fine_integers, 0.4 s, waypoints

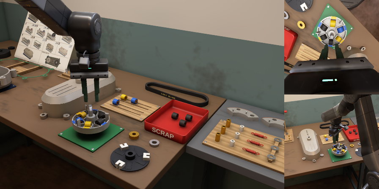R 524 -183 112, 0 0 -100, -17 99 0, 23. Camera -243 -365 497, 90 3 -43, 4 -100 2
52398,-18274,11164,2719,-31287,36,2279

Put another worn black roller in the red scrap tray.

52676,-18894,8495,-473,-31378,14,2279
